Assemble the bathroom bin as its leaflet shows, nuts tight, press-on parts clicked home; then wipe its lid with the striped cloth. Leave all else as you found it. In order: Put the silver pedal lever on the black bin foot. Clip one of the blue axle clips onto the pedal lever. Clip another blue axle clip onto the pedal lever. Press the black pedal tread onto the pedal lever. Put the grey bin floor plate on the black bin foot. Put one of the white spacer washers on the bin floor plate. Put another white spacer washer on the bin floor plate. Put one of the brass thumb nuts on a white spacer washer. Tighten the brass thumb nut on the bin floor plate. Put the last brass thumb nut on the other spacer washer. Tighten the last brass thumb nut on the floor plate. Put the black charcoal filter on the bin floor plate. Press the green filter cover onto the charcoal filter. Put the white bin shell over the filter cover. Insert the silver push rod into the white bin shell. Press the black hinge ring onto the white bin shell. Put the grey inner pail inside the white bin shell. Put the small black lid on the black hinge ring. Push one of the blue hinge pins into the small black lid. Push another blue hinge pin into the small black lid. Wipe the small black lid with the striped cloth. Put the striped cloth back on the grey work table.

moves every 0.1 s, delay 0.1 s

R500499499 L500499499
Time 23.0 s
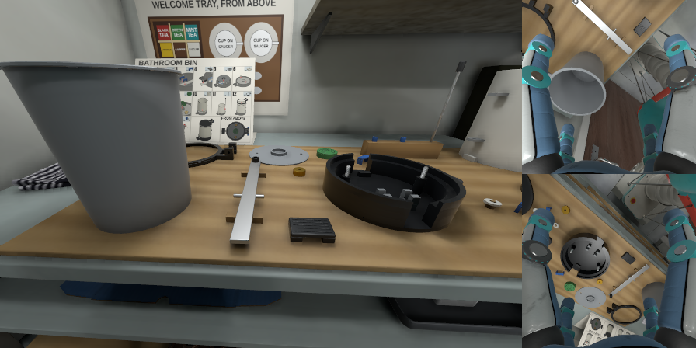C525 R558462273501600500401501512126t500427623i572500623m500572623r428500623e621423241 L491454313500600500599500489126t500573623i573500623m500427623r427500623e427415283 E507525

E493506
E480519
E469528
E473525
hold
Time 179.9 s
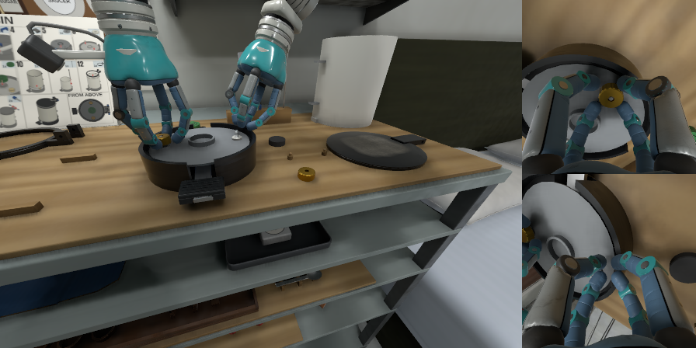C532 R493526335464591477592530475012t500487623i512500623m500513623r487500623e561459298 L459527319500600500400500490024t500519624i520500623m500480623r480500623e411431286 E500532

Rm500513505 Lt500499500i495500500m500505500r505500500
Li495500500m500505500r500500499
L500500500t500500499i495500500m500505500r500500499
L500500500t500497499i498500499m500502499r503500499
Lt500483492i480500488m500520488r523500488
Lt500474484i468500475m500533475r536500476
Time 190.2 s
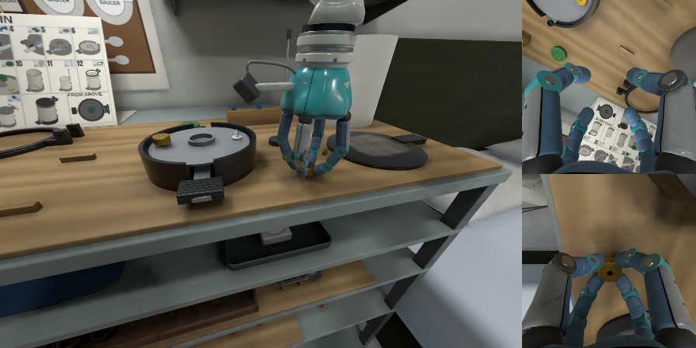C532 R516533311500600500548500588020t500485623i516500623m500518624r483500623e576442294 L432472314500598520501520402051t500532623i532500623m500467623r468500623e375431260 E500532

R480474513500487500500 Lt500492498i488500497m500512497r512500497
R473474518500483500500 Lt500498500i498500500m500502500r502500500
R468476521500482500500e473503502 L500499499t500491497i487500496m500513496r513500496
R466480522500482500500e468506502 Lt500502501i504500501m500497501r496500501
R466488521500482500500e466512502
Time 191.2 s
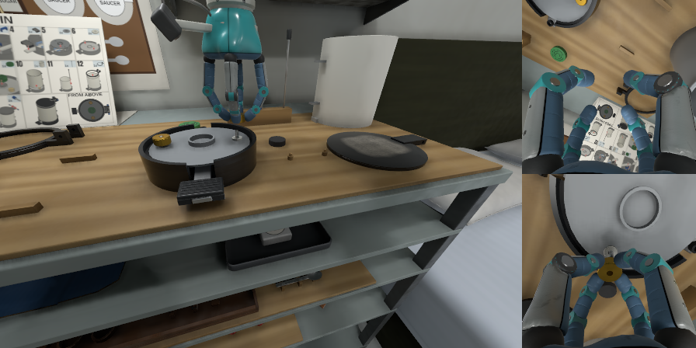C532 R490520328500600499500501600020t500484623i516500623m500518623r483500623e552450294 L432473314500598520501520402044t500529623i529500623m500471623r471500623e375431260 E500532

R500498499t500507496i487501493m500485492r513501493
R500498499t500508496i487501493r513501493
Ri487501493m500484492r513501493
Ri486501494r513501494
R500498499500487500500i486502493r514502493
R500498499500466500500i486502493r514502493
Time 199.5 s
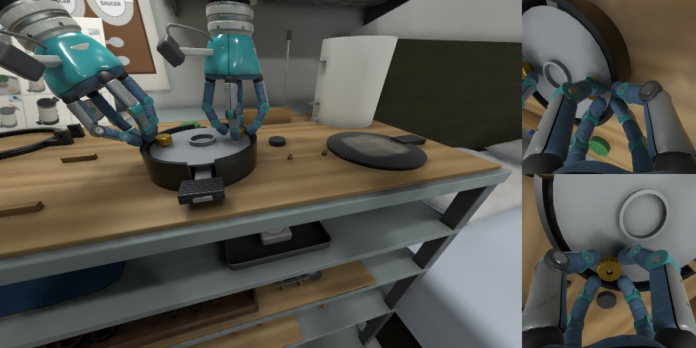C532 R490526328500600499480501598030t500479623i522500623m500522623r478500623e552456296 L453526318541591510456529415011t500512622i513500623m500487623r489500622e374458273 E500532

R501499501501446500500
R501499501501446500500e501504501 Lt500503502
R501499500500447500500 Lt500503503r495500503
R500499500500446501500
R500500500500446501500e502505501 Lt500504503
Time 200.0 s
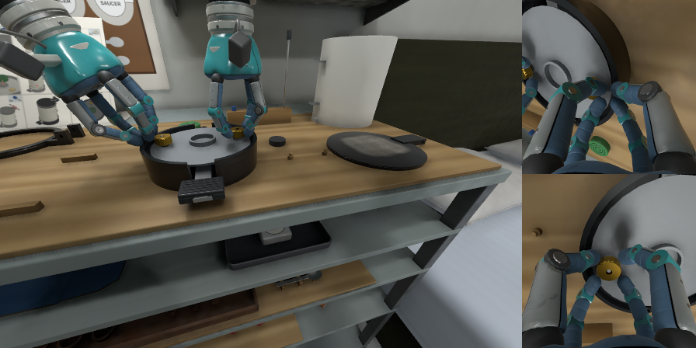C532 R490526328500600500406500535031t500479623i522500623m500522623r478500623e553459297 L453526318541591510456529415011t500512623i513500623m500487623r489500623e374457273 E500532

R501500501500446500500 Lr494500502
R501499501501446500500
R501500500500446501500e501505501 Lt500504502
R501499500500446501500
R500499501501446500500
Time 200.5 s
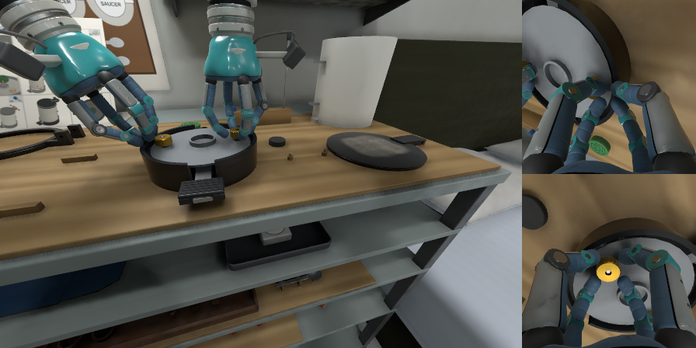C532 R490526328500600499421500439031t500479623i522500623m500523623r478500623e554461297 L453525318540591510456529415011t500512623i513500623m500487623r487500623e374457273 E500532

R500499501501446500500e500502500 Lt500505502
R500499500500446500500
R501499500500446501500 Lr494500502
R501500500500446501500e502505501
R501499501500446500500
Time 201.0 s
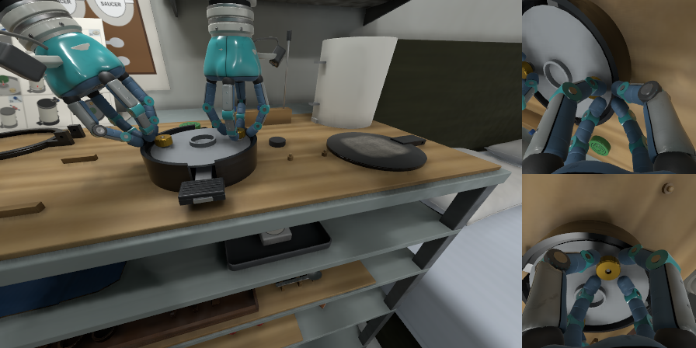C532 R490526328500600500510500400031t500479623i522500623m500523623r478500623e555464298 L453526318540591510456529415012t500513623i513500623m500487623r487500623e374458273 E500532

R500499500500446500500e499502500
R500499500500446501500 Lt500505503r494500503
R500499500501459501500
R500500501500480501500
R501500501500494500500
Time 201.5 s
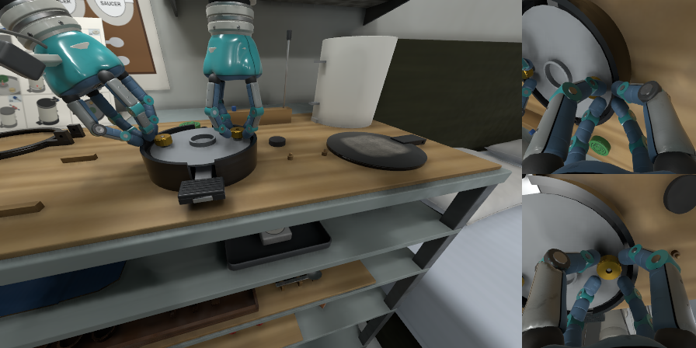C532 R490526328500600500577500436031t500479623i522500623m500523623r478500623e555465298 L453526318541591510456529415012t500513623i513500623m500487623r487500623e374457273 E500532

hold
Rt500504500i496500500m500495500r504500500
R500499500 Lt500506502
Ri496500500m500495500 Lr494500503
Rt500499500i496500500m500495500r504500500
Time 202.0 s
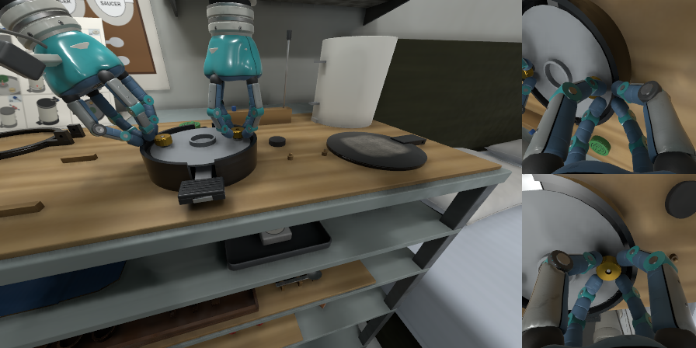C532 R490526328501600500578500437023t500481623i519500623m500518623r482500623e555465298 L453526318541591511456530415013t500513623i513500623m500487623r487500623e374457273 E500532

Ri496500500m500495500r504500500 Lt500505503
Rt500502499i497500499m500497498r502500499 Lt500505503
Rt500508497i490500495m500490494r509500495
Rt500512495i483500491m500483490r516500491
Rt500509496i487500493m500486493r513500494
Lr493500503
hold
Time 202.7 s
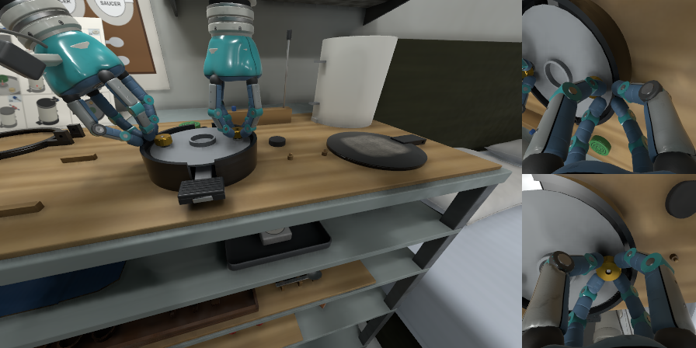C532 R490526328501600500578500437019t500483622i517500622m500516622r484500622e555465298 L453526318541591511456530415013t500513623i513500623m500487623r487500623e374457273 E500532

Ri487500493m500486493
R500500500t500509496i486500493r513500493
R500501500 Lt500505503
R500501500500512500500m500485493r514500493
R500501500499534500500t500510495i485500492m500484492e498497500
R500501500499549500500t500511495i483501491m500482491r516501492
R500501500500554499500t500512494i482501490m500482490r517501491
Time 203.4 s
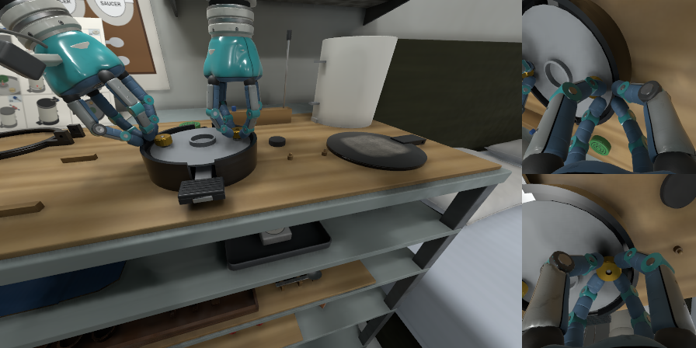C532 R490526328500600500553500416019t500483622i517500622m500516622r484500622e554464298 L453526318541591511456530415013t500513623i513500623m500487623r487500623e374457273 E500532

R500501500500555499500i482501491r517501491e500497499
R500501500499555500500i483501491r516501491 Lr493500503
R501500500499554500500
R501500500499555499500e498496500
R501501500499555499500 Lr492500503
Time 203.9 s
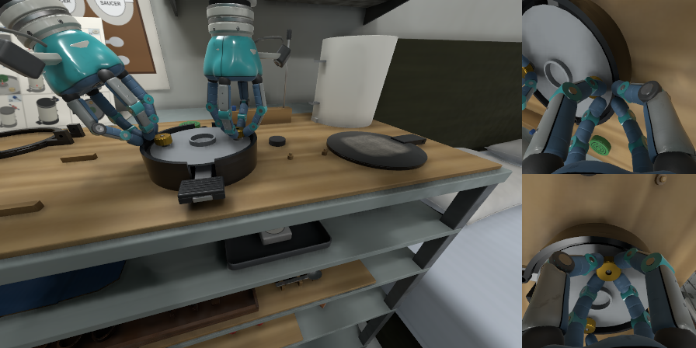C532 R490526328500600500457500410019t500483622i516500622m500516622r484500622e554462297 L453525318541591511456530415013t500513623i513500623m500487623r487500623e374457273 E500532

R500501500500555500500
R501500500500554500500e498496500
R501500500499553499500
R500500500499554499500i483501491r516501492
R501500500499554500500i483501491r516501492e499494499
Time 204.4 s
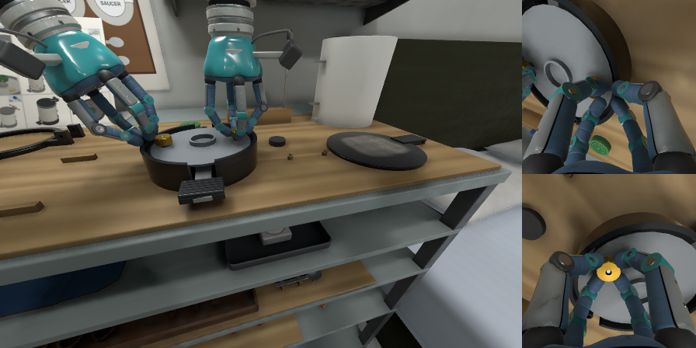C532 R490527328501600500401501490019t500483622i516500622m500516622r484500622e553461297 L453526318541591511456530415013t500513623i513500623m500487623r487500623e374457273 E500532

R501500500500554500500i483501491m500482491r516501492
R500500500500554500500i483501491r516501492
R500500500499554500500i483502491r516502491
R500500500499554500500i483502491r517502491e497495499
R500500500500554500500i483502491r517502491
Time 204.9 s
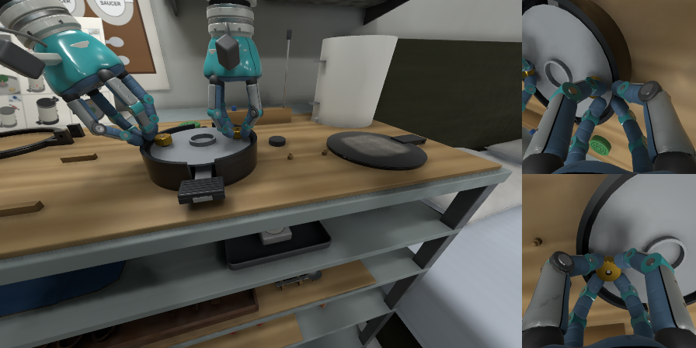C532 R490527328500600499438501579019t500484622i516500622m500516622r484500622e553457296 L453525318541591511456530415013t500513623i513500623m500487623r487500623e374457273 E500532

R500500499500554500500i483502491r516502491e496492499
R500500500499554500500i483502491r516502491
R500500500499554500500i483502491m500482490r516502492
R499500500500554500500i483502491r516502492e497494498
R499500500500554500500i483502491r516502492 Lr492500502
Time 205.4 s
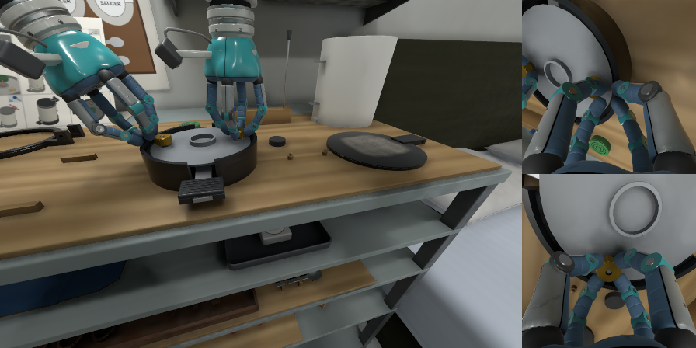C532 R490527328500600500534500594019t500484622i516500622m500516622r484500622e551454296 L453526318541591511456530415013t500513623i513500623m500487623r487500623e374457273 E500532

R499500499499554500500i483502491r516502491e494491497
R499500500499554500500i483502491r516502491
R499500500500554500500i483502491r516502491
R499500500500554500500i483502491r516502491
R499500500500542500500i483502491r516502491
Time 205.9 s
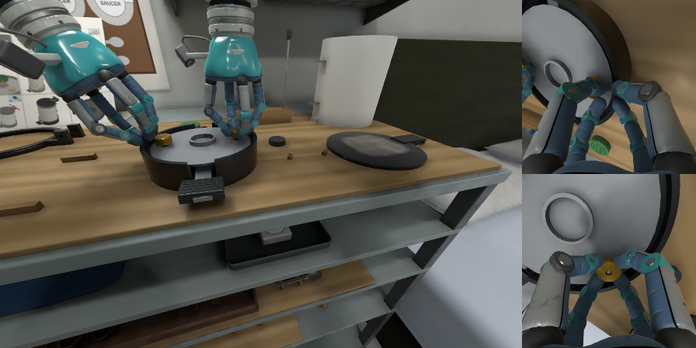C532 R490527328500600500598500520019t500484622i516500622m500516622r484500622e549450294 L453525318540591511456530415012t500513623i513500623m500487623r485500623e374457273 E500532

R499500500500520500500t500512493i483503491r516503492 Lr495500503
Ri483503491r516503492 Lt500505502
Ri483503491r516503492 Lr496500503
Rt500512494i483503492r516503492
Rt500506497i491502496m500491496r508502496 Lr496500502
R499499500t500501500i499500500m500499500r501500500 Lr497500502
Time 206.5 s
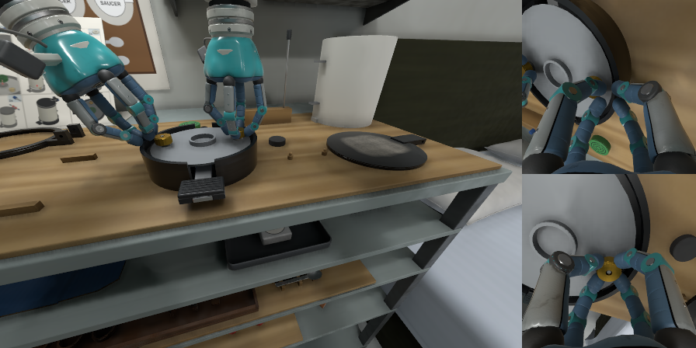C532 R490527328501600500600499492019t500483622i517500622m500516623r484500622e549449294 L453526318540591511456530415013t500513623i513500623m500487623r485500623e374457273 E500532

Rt500499500i501500500m500501500r499500500
Rt500497500i502500500m500502500r498500500
hold
Rt500499500 Lr498500502
Rr499500500
hold
Rm500499499 Lt500504502r498500502
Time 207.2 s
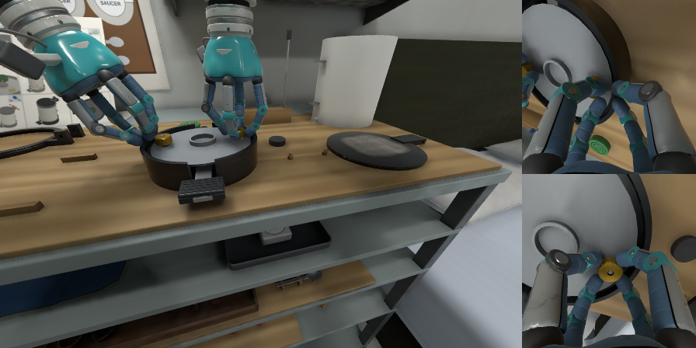C532 R490527328500600500600500492025t500481622i519500623m500519623r481500622e549449294 L453526318540591511456530415013t500513623i513500623m500487623r486500623e374457273 E500532

R501498500 Lr499500502
R502498500500488500500e500498500
R501498501500466500500
R501499501500452500500
R501499500500447501500t500499500i502500500m500502500r499500500
R501499500500446501500r498500500e504507503
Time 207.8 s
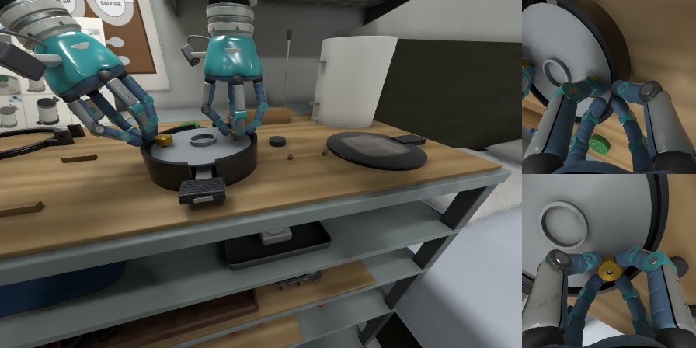C532 R490526328501600500590500543024t500481622i519500623m500519622r481500622e551452295 L453526318540591511456530415013t500513623i513500623m500487623r487500623e374457273 E500532

R500499500500446500500t500498501m500502501 Lt500503502r499500502
R500500500500446500500m500502501r498500501
R501500500500446501500e504506502
R501499501500446501500t500499500i501500500 Lt500503501
R501499501501446500500t500499500
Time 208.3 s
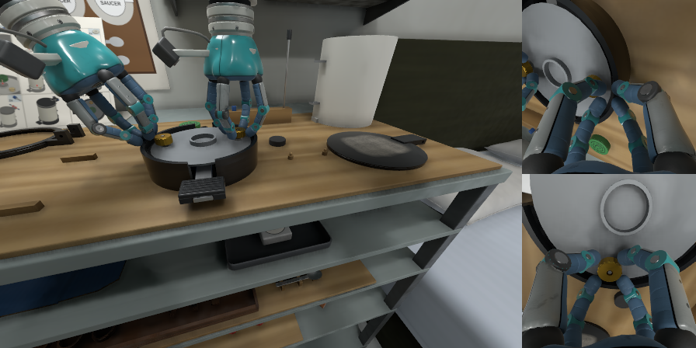C532 R490526328500600499510501599029t500479623i521500623m500522623r478500623e552455296 L453526318540591511456530415013t500513624i513500623m500487623r487500624e374457273 E500532

R500500500501446500500
R501499500500447500500e501505501 Lr498500501
R501499500500446501500
R500499500500446501500 Lt500502501
R501500500500446500500e499505501
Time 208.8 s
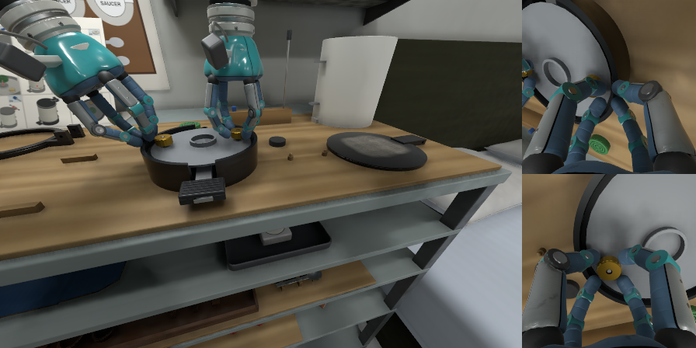C532 R490527328500600500421500561030t500478623i522500623m500522623r478500623e554459297 L453526318540591511456530415013t500513623i513500623m500487623r487500623e374457273 E500532

R500499500500446500500 L504506499
R501499500501447501500
R501500500501446501500e502504501
R501499501500446500500
R500499500500446500500 Lr497500501
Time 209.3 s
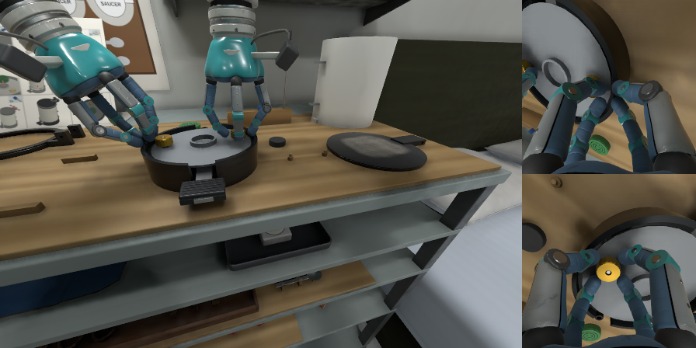C532 R490527328500600500406500466030t500478623i522500623m500522623r478500623e554461297 L453526318540591511456530415013t500513623i513500623m500487623r487500623e374457273 E500532

R501499500500446501500e501504502 Lt500501501
R501499500501446501500
R501499500501446500500 L504506499500500499500
R500500500500446500500e499503500
R500499500500447501500
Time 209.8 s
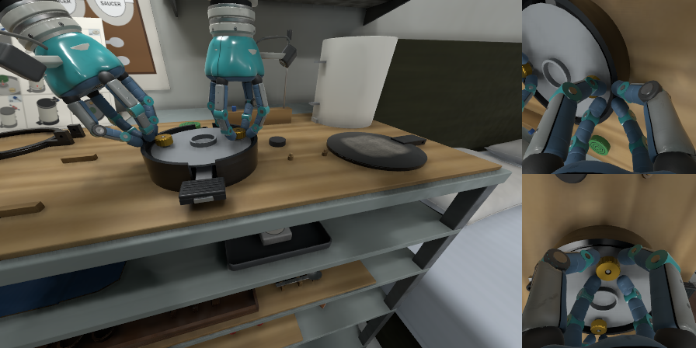C532 R490526328501600500480500402030t500478623i522500623m500522623r478500623e555464298 L453526318541591511456530415012t500513623i513500623m500487623r487500623e374458273 E500532

R501499500500447501500
R502499501501446500500e502502500
R500499500501446501500
R500500500500458501500 Lr497500502
R501500500500479500500
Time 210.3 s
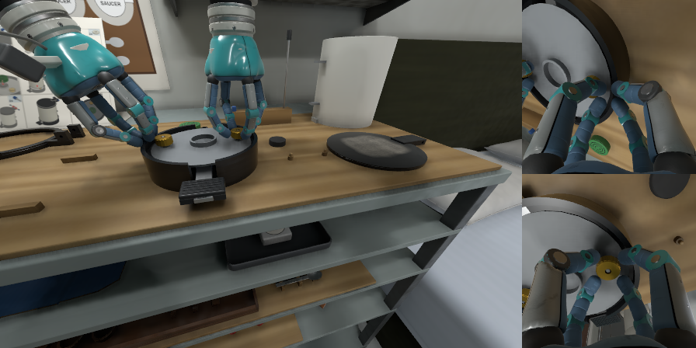C532 R490526328500600500571500429030t500478623i522500623m500522623r478500623e555466298 L453526318541591511456530415012t500513623i513500623m500487623r487500623e374458273 E500532

hold
hold
Rt500504500i496500500m500495500r505500500
hold
Rt500504500i496500500m500495500r505500500
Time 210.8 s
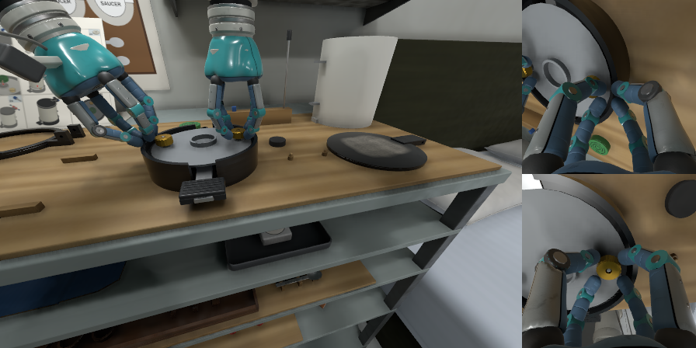C532 R490526328500600500578500437026t500480623i520500623m500520623r480500623e555466298 L453526318541591511456530415012t500513623i513500623m500487623r487500623e374458273 E500532

Rt500504500i496500500m500494500r505500500
Rt500501500i496500500m500495500r505500500
Ri499500500m500498499r502500499
Rt500506497i492500496m500491495r509500495
Rt500512494i485500492m500484491r516500491 Lt500502502
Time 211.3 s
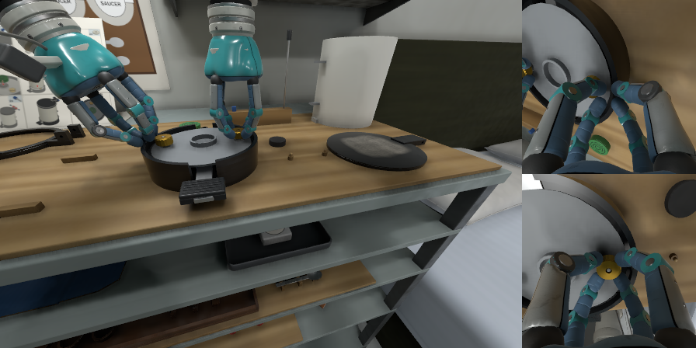C532 R490526328500600500577500437021t500482623i518500624m500516624r484500624e555465298 L453526318541591511456530415012t500513623i513500623m500487623r487500623e374458273 E500532

Rt500514493i481500489m500480489r519500489
Rm500481489
Lr497500502
hold
hold
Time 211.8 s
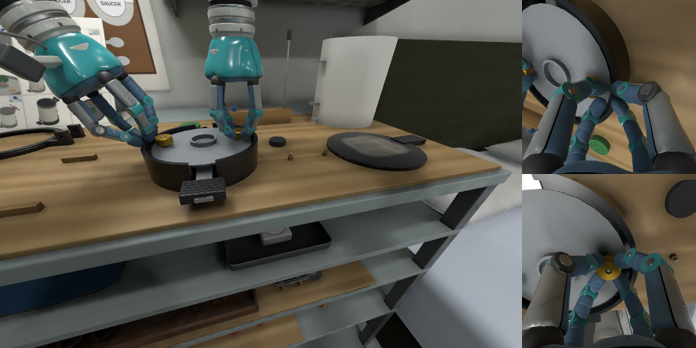C532 R490527328501600500577500437018t500484623i516500622m500515623r485500623e555466298 L453526318541591511456530415012t500513623i513500623m500487623r487500623e374458273 E500532

Lt500503501
R500500500
R500501500
R501502501499512500500
R501501501499534500500e498496500
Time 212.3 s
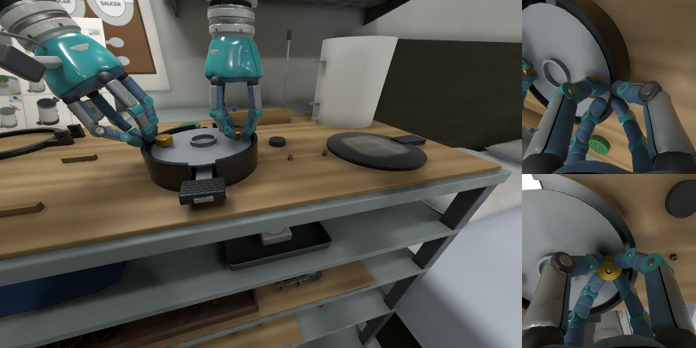C532 R490527328500600500576500435018t500484622i516500622m500515623r485500622e555466298 L453526318541591511456530415012t500513623i513500623m500487623r487500623e374458273 E500532

R500501500500549499500
R501501500500553499500 Lr496500502
R501501500499554500500
R501501501499555500500e499498500
R501501500499554499500
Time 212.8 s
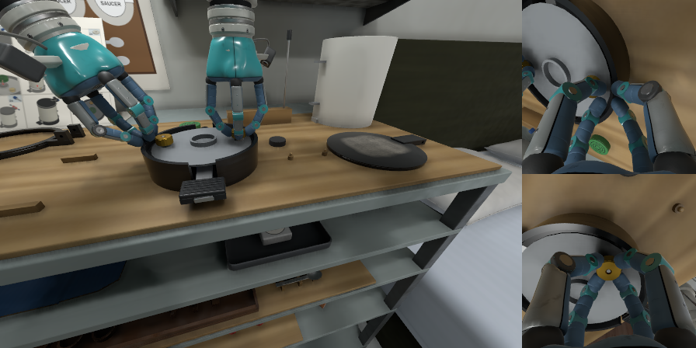C532 R490527328500600500495500400018t500484622i516500622m500515623r485500622e555464298 L453526318541591511456530415012t500513623i513500623m500487623r487500623e374458273 E500532

R501501500500554499500
R501501500500554499500e500496500
R501501500499554500500
R501501500499554500500
R501501500499554499500e498495499 Le502505503
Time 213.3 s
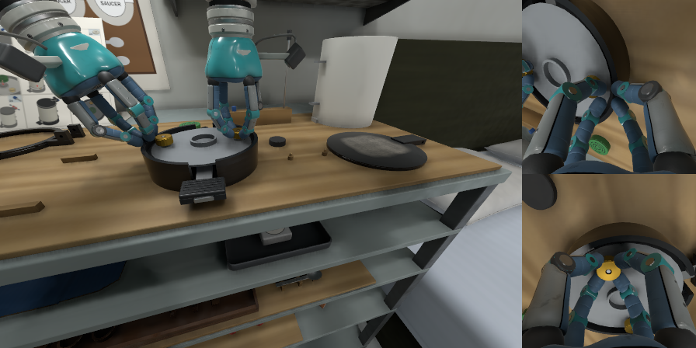C532 R490527328500600500413500451018t500484622i516500622m500515623r485500622e554462297 L453526318541591511456530415012t500513623i513500623m500487623r487500623e374458273 E500532

R501501500499555499500i483499491r518499490
R501501499499554500500
R501501499499554500500e500495499
R501501499499554500500 Lt500503502
R500501499499554499500
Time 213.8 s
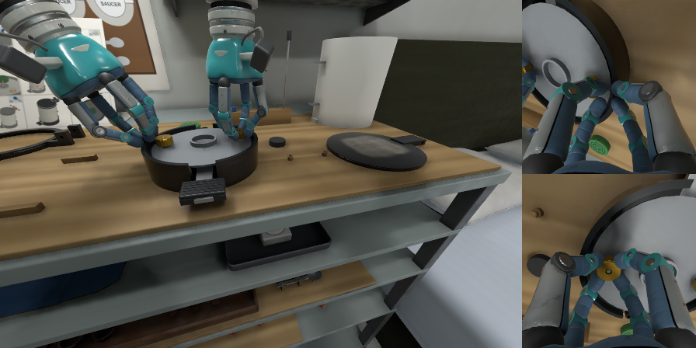C532 R490527328500600500413500549018t500484622i516500622m500515623r485500622e554459297 L453526318541591511456530415012t500513623i513500623m500487623r487500623e374458273 E500532

R500501499499554500500
R500501499499554500500e498495499
R500501499499554500500
R500501499500554500500
R500500499500554500500e496491498
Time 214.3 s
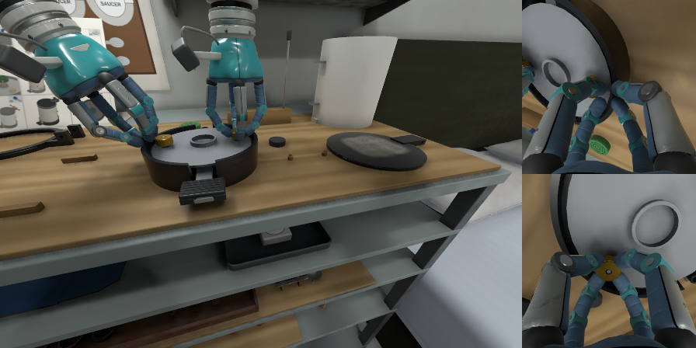C532 R490527328500600500495500600018t500484622i516500622m500515623r485500622e553456296 L453526318541591511456530415012t500513623i513500623m500487623r487500623e374458273 E500532

R499500499499554500500
R499500499499554500500
R499500499499554500500
R499500499500553500500e495491497
R499500499500553500500 Lr495500503
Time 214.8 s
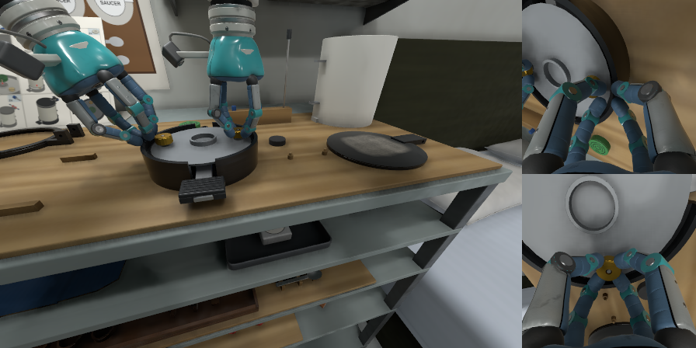C532 R491527328501600499582500557018t500484622i516500622m500515623r485500622e551452295 L453526318541591511456530415012t500513623i513500623m500487623r487500623e374458273 E500532

R498500499500554500500
R498500500500542500500
R499500500500520500500
Lr495500502
hold
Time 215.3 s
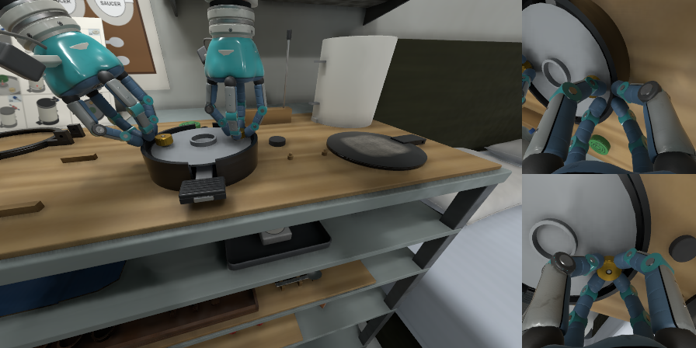C532 R491527328501600500600499492018t500484622i516500622m500515623r485500622e549450294 L453526318541591511456530415012t500513623i513500623m500487623r487500623e374458273 E500532

hold
Rt500506497i491499496m500490495r509499496
Rt500499500i499500500m500499500r501500500
Rt500498500i501500500m500501500r499500500
Rt500497500i502500500m500502500r497500500
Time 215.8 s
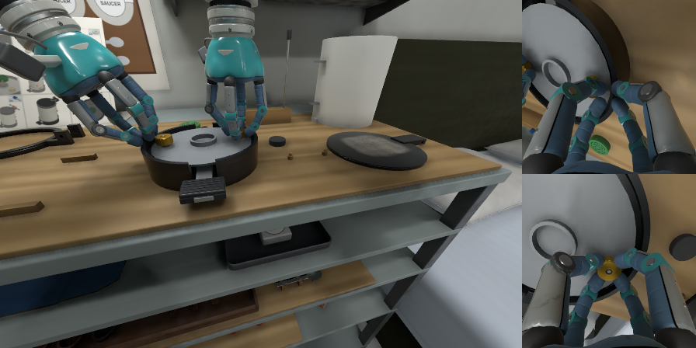C532 R491527328501600500600499492020t500483623i517500623m500516623r484500623e549450294 L453526318541591511456530415012t500513623i513500623m500487623r487500623e374458273 E500532

Rt500497500i503500500m500503500r497500500
Rt500498500
Rr498500500
hold
Rm500501500r498500500
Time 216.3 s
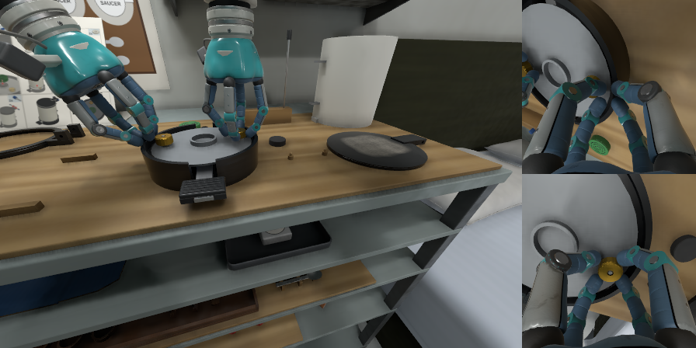C532 R490527328501600500600499493026t500480623i520500623m500519623r481500623e549450294 L453526318541591511456530415012t500513623i513500623m500487623r487500623e374458273 E500532

R501498501t500499500i501500500m500502500r498500500
R501497501500488501500r498500500
R501498501500467501500i501500500m500502499e502501501
R501500500500452500500t500499500m500501499
R501499500500447500500i501500500m500501500
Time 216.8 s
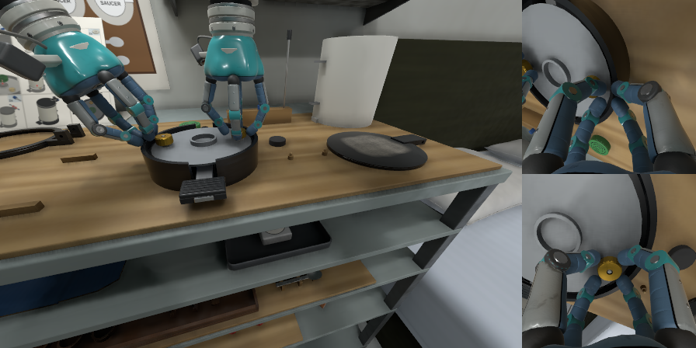C532 R490527328500600500597500525029t500479623i521500623m500521623r478500623e550451295 L453526318541591511456530415012t500513623i513500623m500487623r487500623e374458273 E500532

R501499500500446500500
R501499501500446501500e503506502
R501500500500445501500
R501499500501446500500
R501499500500446500500
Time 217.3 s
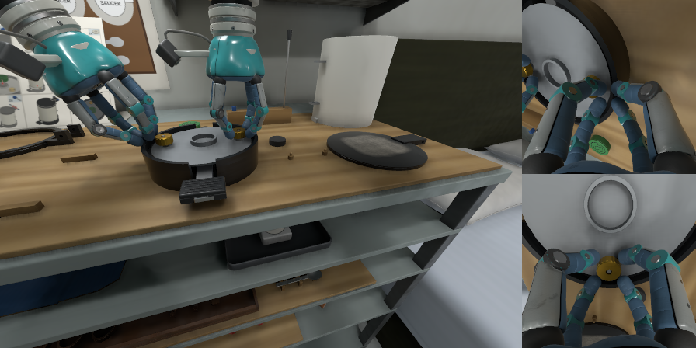C532 R490527328500600500530500595031t500478623i522500623m500522623r478500623e553455296 L453526318541591511456530415012t500513623i513500623m500487623r487500623e374458273 E500532

R500499501500446500500e500506501
R500500501500447501500
R500499500500446501500
R501499500501446500500e502505501 Lt500504502
R501499500501446500500
